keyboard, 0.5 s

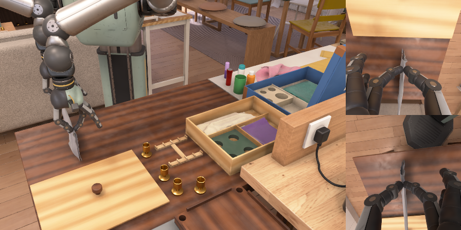R -414 570 991, 0 100 0, 88 0 47, 0, tips 0 -9 145, 23 78 145, 0 6 147, -23 87 142. L -313 569 793, -1 100 0, -89 -1 -46, 0, tips 0 9 146, 23 -78 145, 0 -7 147, -23 -78 145. Base. Camera 1505, 0 55 84, 100 0 0

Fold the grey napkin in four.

R> d25 f22 w13 L> d25 f23 w12
